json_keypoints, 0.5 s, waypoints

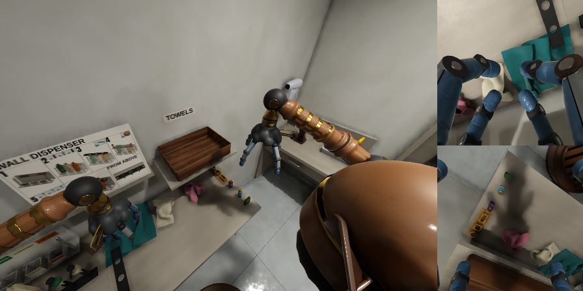R 486 -456 468, 0 0 -100, 0 100 0, 195, tips 0 -110 179, 109 0 179, 0 109 179, -109 0 179. L 499 197 317, 2 0 -100, -50 87 -1, 44, tips 0 32 179, 31 0 179, 0 -32 179, -31 0 179. Base. Head -26 40. Camera 112 -40 965, 69 -34 -64, -44 -90 0
{"right": {"points": [486.3, -455.8, 588.1, 486.0, -563.2, 467.9, 486.1, -347.8, 468.3], "thumb": [0.0, -109.6, 178.9], "index": [109.4, -0.1, 179.0], "middle": [0.1, 109.4, 179.0], "ring": [-109.4, -0.1, 179.0]}, "left": {"points": [497.2, 197.6, 436.8, 483.1, 225.1, 316.5, 515.0, 169.8, 317.1], "thumb": [0.0, 31.8, 179.2], "index": [31.2, 0.0, 179.0], "middle": [0.0, -31.6, 178.7], "ring": [-31.2, 0.0, 179.0]}, "base": [0.0, 0.0, 0.000], "head": [-0.459, 0.690]}

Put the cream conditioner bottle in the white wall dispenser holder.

{"right": {"points": [487.3, -454.5, 588.0, 487.1, -562.2, 468.0, 487.1, -346.8, 468.0]}, "left": {"points": [516.3, 382.4, 408.3, 494.8, 403.8, 287.9, 542.1, 360.9, 288.8], "thumb": [0.0, 31.5, 179.4], "index": [31.3, 0.0, 178.4], "middle": [0.0, -31.9, 178.2], "ring": [-31.3, 0.0, 178.4]}, "base": [-0.1, 0.0, 0.000]}
